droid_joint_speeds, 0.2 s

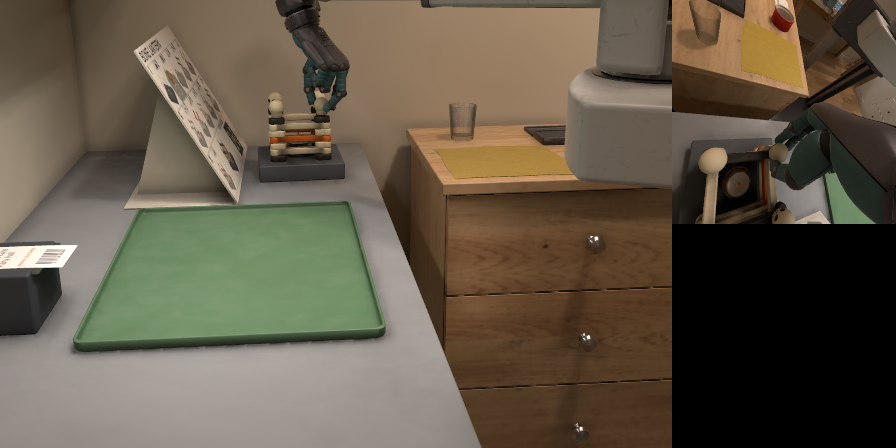R joints 23 88 238 -6 -111 164, 646 -289 142, 23 -3 -97, -96 14 -23, 23, tips 14 28 122, 24 66 123, 5 66 123, -8 29 65, -17 31 57. Torso joints 709. Base. Camera -7 1170 431, 38 -87 -31, -92 -39 -2

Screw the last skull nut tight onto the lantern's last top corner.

[-0.13, 0.00, -0.082, -0.69, 0.36, -1.86, 0.71, 0.002, -0.017, 0.001, 0.002, 0.024, 0.001, 0.000, 0.012, 0.002, 0.000, 0.000, -0.005, 0.000, 0.000, 0.000, 0.000, 0.000, 0.000, 0.00]
